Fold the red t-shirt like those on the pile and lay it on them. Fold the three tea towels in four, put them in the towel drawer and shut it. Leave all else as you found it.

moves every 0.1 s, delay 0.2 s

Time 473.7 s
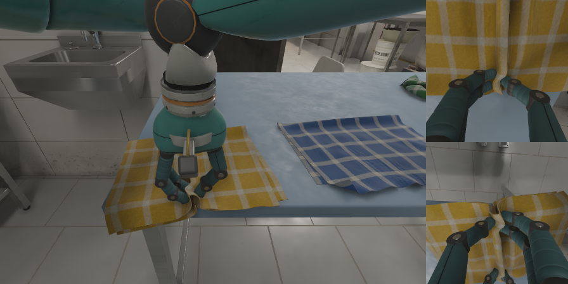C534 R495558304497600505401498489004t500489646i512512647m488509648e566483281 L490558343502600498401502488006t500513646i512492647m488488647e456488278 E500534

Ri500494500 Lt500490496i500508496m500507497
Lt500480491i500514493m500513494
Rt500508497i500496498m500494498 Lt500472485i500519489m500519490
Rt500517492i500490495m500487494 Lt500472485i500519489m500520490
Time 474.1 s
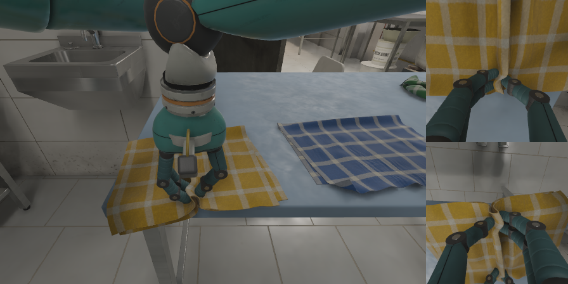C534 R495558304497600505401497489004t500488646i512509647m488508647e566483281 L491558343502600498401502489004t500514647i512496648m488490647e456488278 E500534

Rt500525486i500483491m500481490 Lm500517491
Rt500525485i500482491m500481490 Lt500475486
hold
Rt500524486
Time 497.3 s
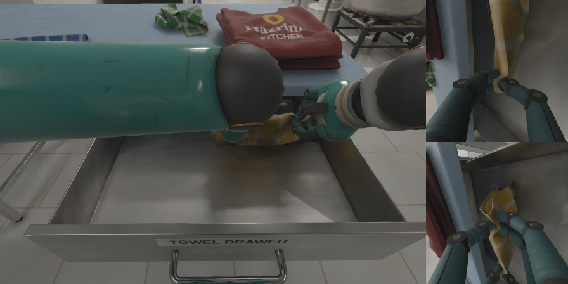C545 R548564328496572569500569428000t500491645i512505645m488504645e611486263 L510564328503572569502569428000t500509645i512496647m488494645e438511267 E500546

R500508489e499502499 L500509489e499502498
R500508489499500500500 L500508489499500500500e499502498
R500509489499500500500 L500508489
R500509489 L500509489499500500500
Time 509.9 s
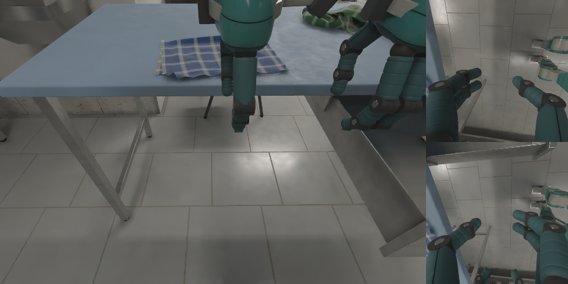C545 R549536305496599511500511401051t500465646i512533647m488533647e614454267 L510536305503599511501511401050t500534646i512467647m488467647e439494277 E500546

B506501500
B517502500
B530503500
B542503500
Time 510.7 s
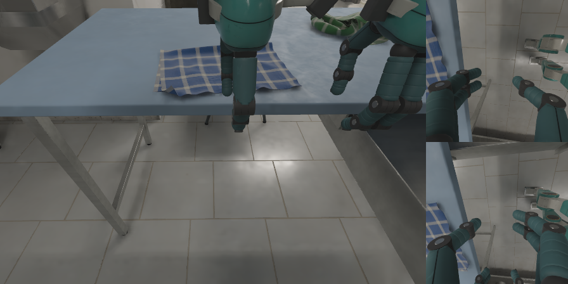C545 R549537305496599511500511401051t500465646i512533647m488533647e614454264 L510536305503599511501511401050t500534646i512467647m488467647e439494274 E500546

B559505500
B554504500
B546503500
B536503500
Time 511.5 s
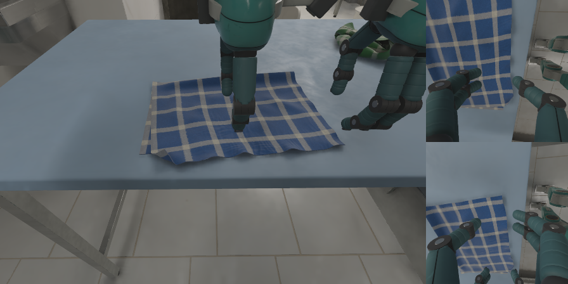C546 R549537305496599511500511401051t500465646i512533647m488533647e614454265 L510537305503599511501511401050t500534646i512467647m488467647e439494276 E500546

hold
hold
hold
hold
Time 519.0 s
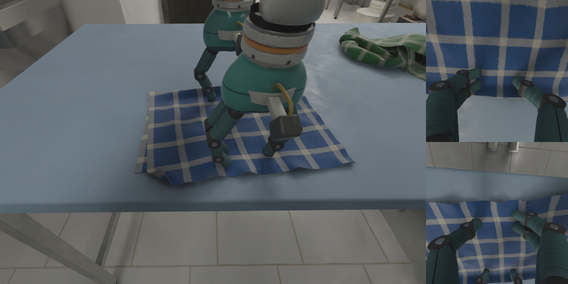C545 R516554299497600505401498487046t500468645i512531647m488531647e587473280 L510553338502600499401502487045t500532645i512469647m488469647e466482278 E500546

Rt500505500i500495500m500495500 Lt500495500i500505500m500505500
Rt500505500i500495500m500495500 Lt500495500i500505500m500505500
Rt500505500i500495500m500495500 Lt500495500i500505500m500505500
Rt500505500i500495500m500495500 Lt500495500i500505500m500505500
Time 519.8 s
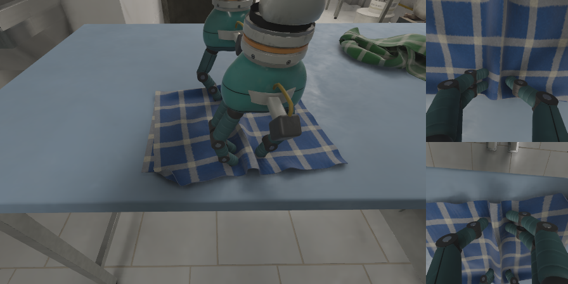C545 R516554299497600505401498487025t500479645i512521646m488519647e587473280 L510553338502600499401501487024t500521645i512480647m488480646e466482278 E500546

Rt500505500i500496500m500495500 Lt500495500i500505500m500505500
Rt500505500i500496500m500495500 Lt500496500i500505500m500505500
Rt500505500i500496500m500495500 Lt500495500i500506500m500505500
Rt500505500i500496500m500495500 Lt500495500i500506500m500505500
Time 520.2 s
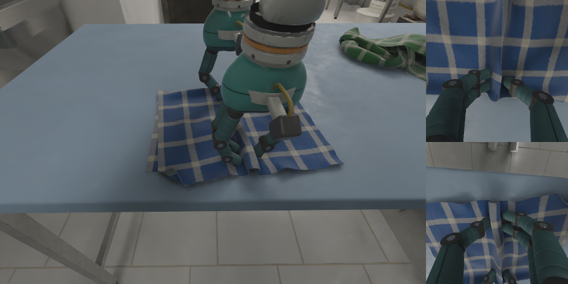C545 R516554299497600505401498487015t500484645i512517646m488514647e587473280 L510553338502600499401502487015t500517645i512485647m488485646e466482278 E500546

Rt500505500i500495500m500495500 Lt500495500i500506500m500505500
Rt500505500m500495500 Lt500495500i500506500m500505500
Rt500506500i500495500m500494500 Lt500495500i500507499m500506500
Rt500501499i500495500m500493499 Lt500494500i500507499m500506500
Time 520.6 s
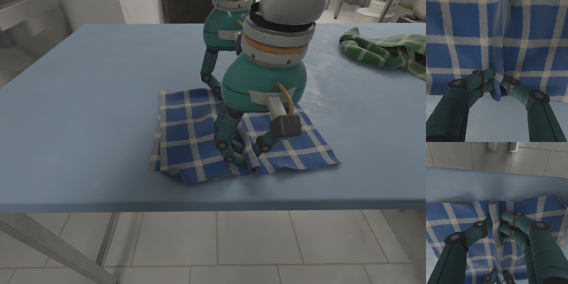C545 R516554299497600505401498487007t500488646i512513647m488510647e587473280 L510553338502600499401502487006t500513646i512490647m488489647e466482278 E500546

Rt500500499i500495500m500492499 Lt500499499i500508499m500507499
Ri500494500m500491498 Li500503499m500508499
Ri500494500 Lt500491496i500507496m500507497
Ri500494499 Lt500481492i500513493m500512494
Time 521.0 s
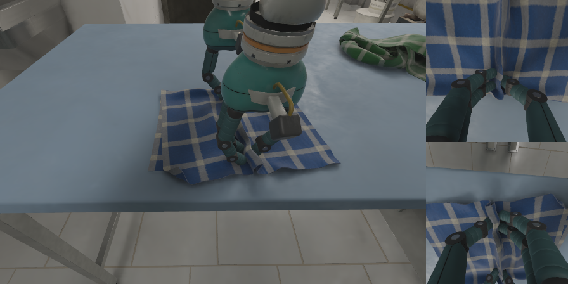C545 R516554299497600505401497487004t500487646i512510647m488507648e587473280 L510553338502600499401502487003t500513647i512493648m488492648e466482279 E500546

Ri500498499m500496498 Lt500473486i500520490m500518490
Rt500511495i500492496m500489495 Lt500473485i500521489m500520489
Rt500520491i500485493m500482491
Rt500526486i500481490m500477488
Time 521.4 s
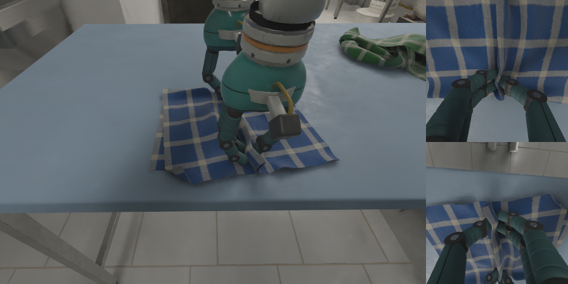C545 R516553299497600505401497487002t500487646i512507647m488505648e587473280 L510553338502600499401502487000t500509645i512495647m488494647e466482279 E500546

Rm500478488
Rt500523487
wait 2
R500499500 L499499500
R500495500499499499500 L499496500500499501500
R500493500 L499493501
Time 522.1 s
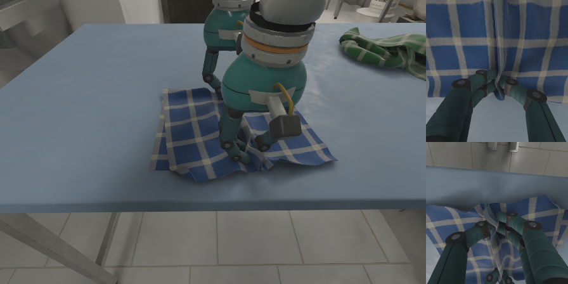C545 R516554299497600505401498487000t500490645i512504646m488503647e587473280 L510553338502600499401502487000t500509645i512495647m488494647e466482279 E500546

R500493499500499499500 L500491501500499501500
R500493499500499498500 L500492500
R500492499 L500492500499499500500
R500488500 L500487500
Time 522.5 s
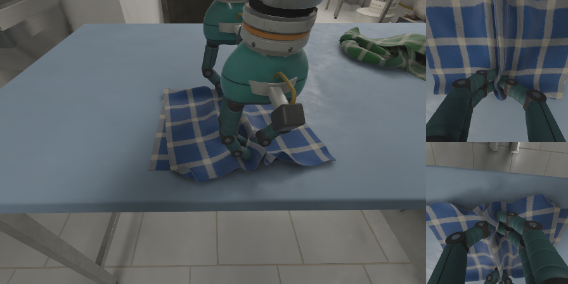C545 R516551299498600505401499485000t500490645i512504646m488503647e587471281 L510550338501600498401501485000t500509645i512495647m488494647e466481279 E500546

R501483500 L501482500
R501480499 L500480500
R501479499 L500480500
R501480499 L501480499
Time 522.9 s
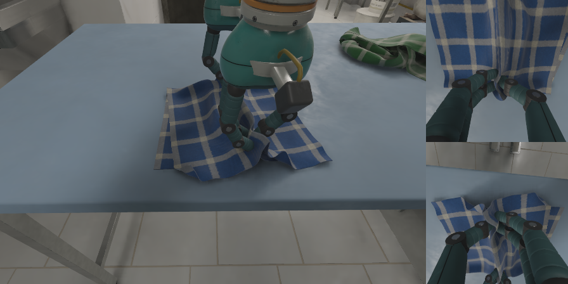C545 R516545299499600505401500485000t500490645i512504646m488503647e587468281 L510544337501600498401500485000t500509645i512495647m488494647e464479280 E500546

R501482500 L501481500e497488504
R501489500 L500489500
hold
hold
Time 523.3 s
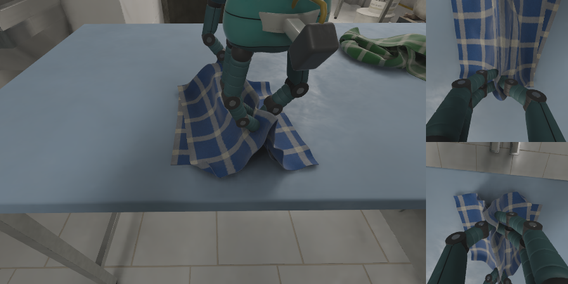C545 R516536299499600505401500485000t500490645i512504646m488503647e588463281 L510535337501600498401500484000t500509645i512495647m488494647e462474282 E500546

hold
hold
hold
R501491500500498500500 L500491500501499501500
R503482500501497500500 L499482500501497500500
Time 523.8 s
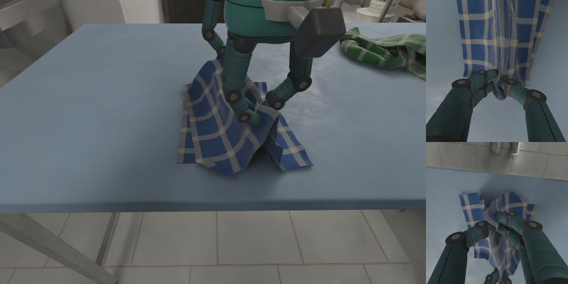C545 R516535299499600505401500485000t500490645i512504646m488503647e588462281 L510535337501600498401500485000t500509645i512495647m488494647e461474282 E500546

R504478500501497500500 L499478500501496500500
R504480499501497499500e504484498 L500480499501497500500
R505480500501497499500 L500479499501497500500
R504479500500497500500 L499479499500497500500
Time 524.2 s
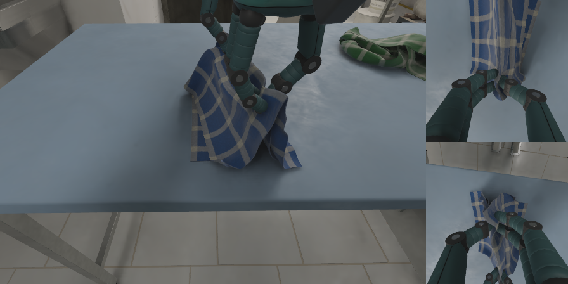C545 R517529299499600506402500481000t500490645i512504646m488503647e590458280 L510528337501600499402500481000t500509645i512495647m488494647e459471283 E500546

R504479500500497500500 L499480499500497500500
R505480501501496500500 L499480500501496500500
R506487502502493499500 L498487499502493500500
R507494503503491499500 L496494498503491499500
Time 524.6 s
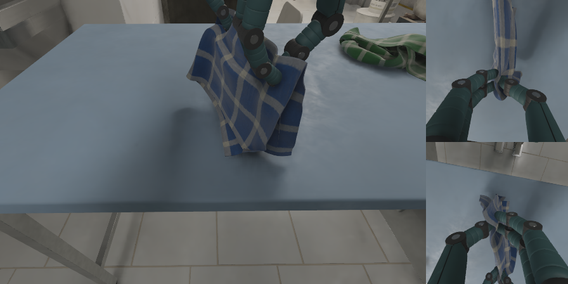C545 R519520299499600507403501477000t500490645i512504646m488503647e592452279 L510519337501600500403501476000t500509645i512495647m488494647e457467284 E500546

R508497504503490499500 L495498498503490499500
R508497504503489499500 L494498499503489499500
R508497504503489499500 L495497499503489499500
R508498504503490499500 L495497498503489499500
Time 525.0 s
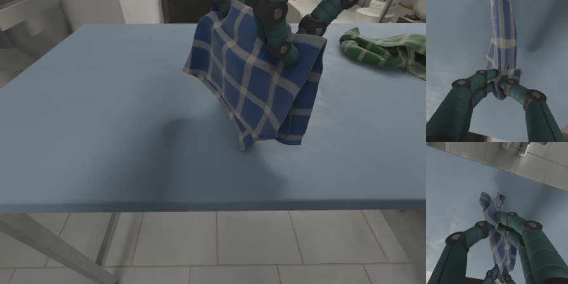C545 R522516300499599510407503465000t500490645i512504646m488503647e595450278 L509515336501600504407503464000t500509645i512495647m488494647e453467284 E500546

R509498504503490499500 L496498498502489499500
R509497504503489499500 L495498498502490499500e489499501
R508497505503489498500 L496497497503490499500
R507497506503490498500 L496497497503489499500
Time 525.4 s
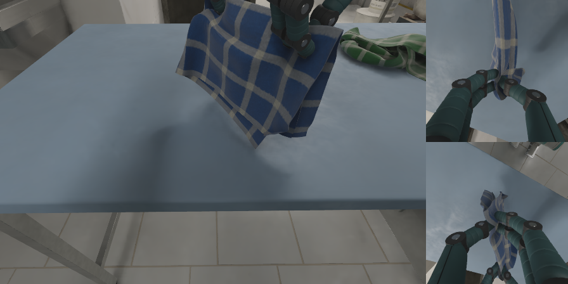C545 R526514302498599515415506448000t500490644i512504646m488503647e600449275 L506514335502600509415507448000t500508645i512495647m488494647e446468285 E500546

R507497506503490498500 L496497496503489498500
R507497506503489498500 L496498496503490498500
R507498506503489498500 L497498496503490498500
R507498506503490498500 L497497496503489498500
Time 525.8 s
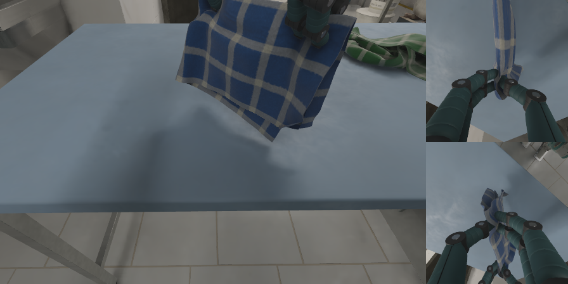C545 R529513305498598519423511437000t500490644i512504646m488503647e602448274 L505512334502599514424511436000t500508645i512495647m488495647e443468285 E500546

R507497506503490498500 L496497496503489498500
R507497506503489498500 L497498496503490498500
R506498506503489498500 L497499496503490498500
R505499507503490497500 L498500495503489498500
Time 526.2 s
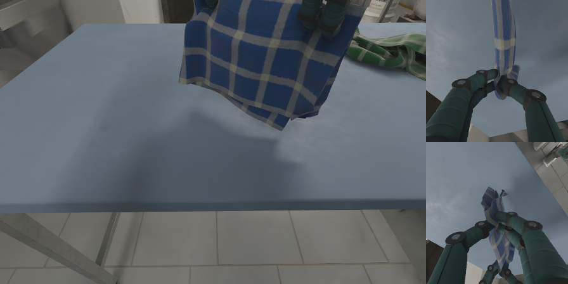C545 R532512308498597523435516426000t500490644i512504646m488503647e605447272 L503511333503598519435516425000t500508645i512495647m488495647e439470284 E500546

R505500508503490497500e502496498 L498500495502489497500
R505500508503490497500 L498500495503490497500
R505500507503490497500 L499500495503490497500
R505500507503490497500 L499500495503490497500
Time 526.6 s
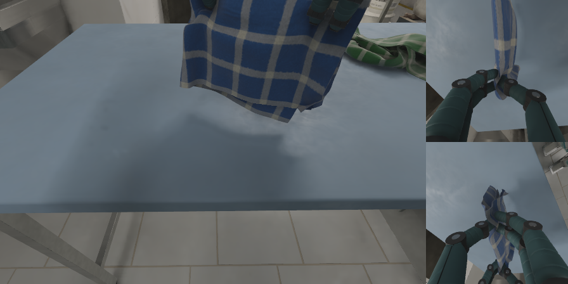C545 R535511311497596527450522416000t500490644i512504646m488503647e607446271 L502511330503597524451523416000t500508645i512495647m488495647e435472284 E500546

R506500508503490497500 L498500495503489497500
R505500508503490497500 L498501494503489498500
R504500507504490497500 L499501494503490497500
R503500508504490497500 L501500494503490496500
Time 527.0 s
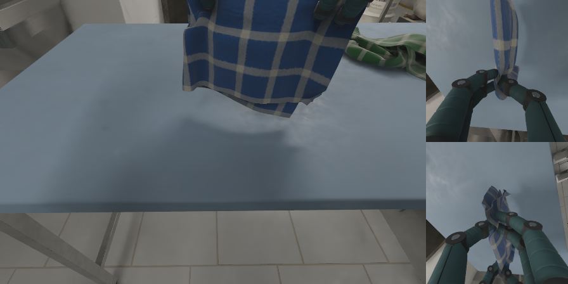C545 R537511314497595531463528411000t500490644i512504646m488503647e608446270 L501511329503596529464528411000t500508645i512495647m488495647e433474283 E500546

R503500508503490496500 L501500494503490496500
R503500508503490496500 L501500494502490497500
R502500508503490496500 L500500494503490496500
R503500508503490496500 L501500494503490496500
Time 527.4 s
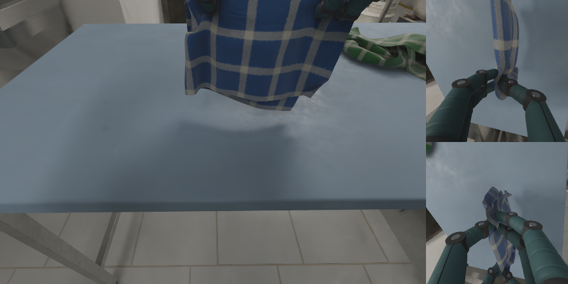C545 R539511318497594535478534408000t500490644i512504646m488503647e609446269 L501511326503594534480534408000t500508645i512495647m488495647e432477283 E500546

R503500508503490496500 L501501494503490496500
R503500508503491497500 L501500494503491497500
R502500505502494498500 L500500496501494498500e499500500
hold
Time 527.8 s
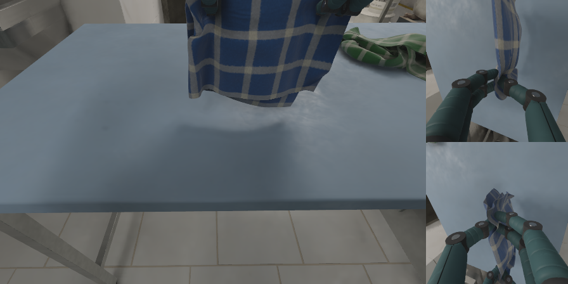C545 R540511321497592539495539408000t500490644i512504646m488503647e609446269 L502511324503592539497539408000t500508645i512495647m488495647e431479282 E500546

L500500501500500500500
hold
R500500500 L500500500
hold
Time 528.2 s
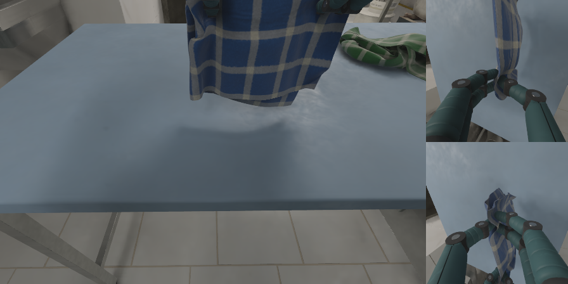C545 R540511323496592540501540408000t500490644i512504646m488503647e610446269 L502511323503592540502540408000t500508645i512495647m488495647e431479282 E500546

hold
hold
hold
hold
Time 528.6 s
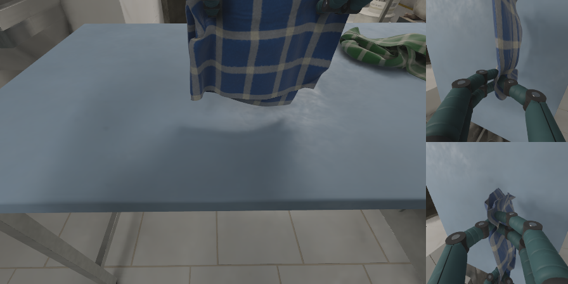C545 R540511323496591540500540408000t500490644i512504646m488503647e610446269 L502511323503592540502540408000t500508645i512495647m488495647e431479282 E500546

hold
hold
hold
hold
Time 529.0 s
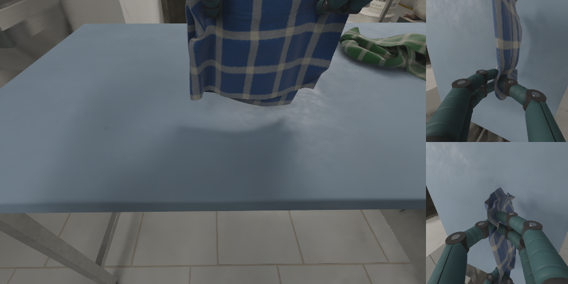C545 R540511323496591540500540408000t500490644i512504646m488503647e610446269 L502511323503592540502540408000t500508645i512495647m488495647e431479282 E500546

hold
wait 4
B497500500
B489499500
B477498500
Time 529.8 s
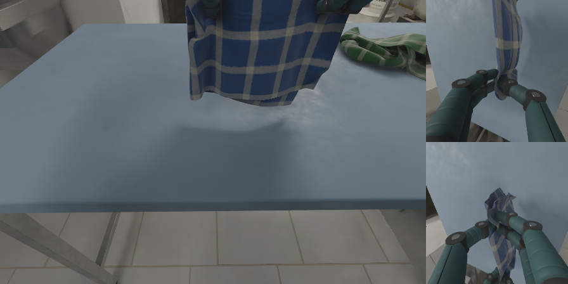C545 R540511323496592540500540408000t500490644i512504646m488503647e610446269 L502511323503592540502540408000t500508645i512495647m488495647e431479282 E500546

B464497501
B454496501
B446496501
B440495501
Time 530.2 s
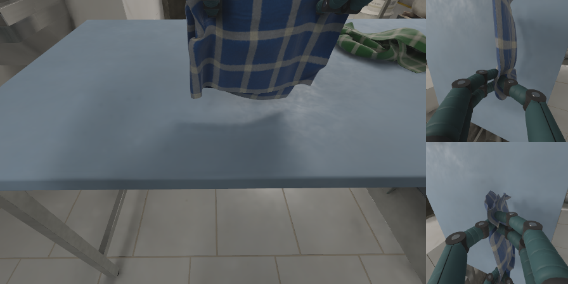C546 R540511323496592540500540408000t500490644i512504646m488503647e609446271 L502511323503592539502539408000t500508645i512495647m488495647e431479284 E500546

B438495501
B438495501
B439495502
B443495502
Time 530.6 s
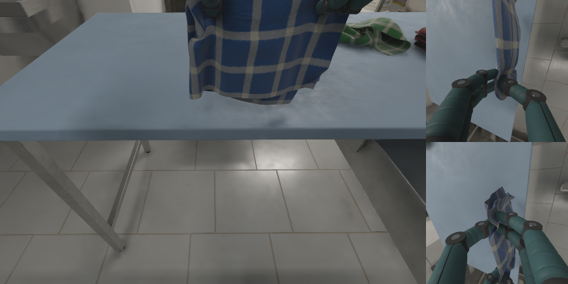C545 R540511323496591540500540408000t500490644i512504646m488503647e609446273 L502511323503592540502540408000t500508645i512495647m488495647e431479285 E500546

B450496501
B459497500
B469498500
B480499501
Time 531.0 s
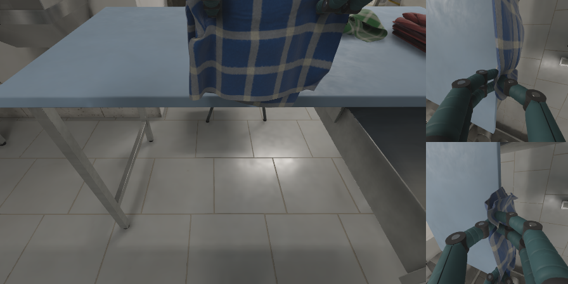C545 R540511323496591540500540409000t500490644i512504646m488503647e609446272 L502511323503592540502540408000t500508645i512495647m488495647e431480285 E500546

hold
B500498500
R500501503499500500500 B501495500
B500491500
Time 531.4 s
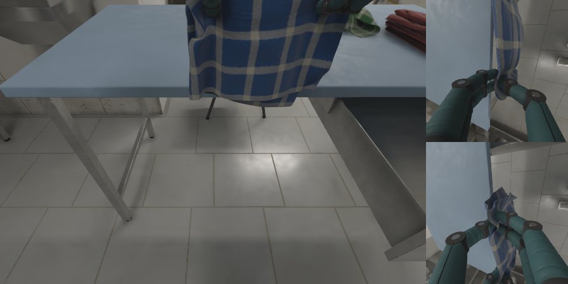C545 R540511323497591540500540409000t500490644i512504646m488503647e610446269 L502511323503592540502540408000t500508645i512495647m488495647e431479282 E500546

B500487500
B499484500
B499481500
B500478500
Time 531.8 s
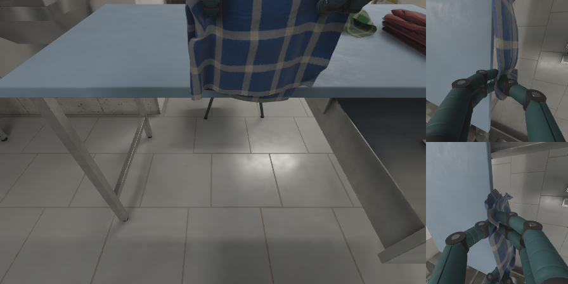C545 R540511323496592540500540408000t500490644i512504646m488503647e610446269 L502511323503592540502540408000t500508645i512495647m488495647e431479282 E500546

B500475500
B500472500
B500470500
B500468500
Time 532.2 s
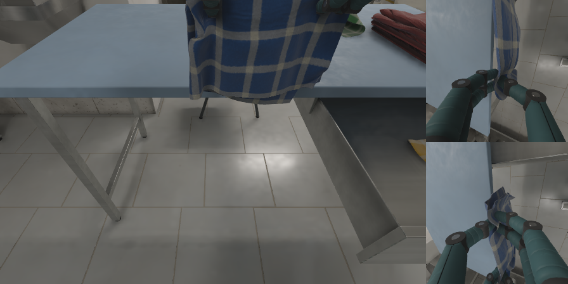C545 R540511323497592540500540408000t500490644i512504646m488503647e608446269 L502511323503592540502540408000t500508645i512495647m488495647e429479282 E500546

B500466500
B500465500
B500464500
B500462500
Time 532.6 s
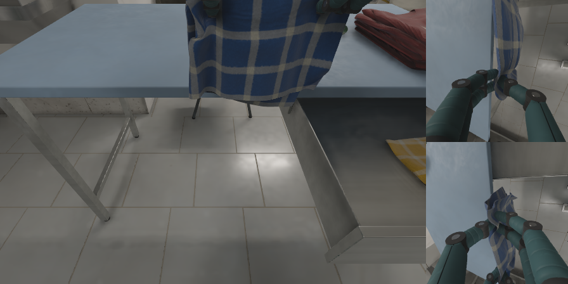C545 R540511323496592540500540408000t500490644i512504646m488503647e608446269 L502511323503592540502540408000t500508645i512495647m488495647e429479282 E500546

B500462501
B500462501
B500462500
B500462500
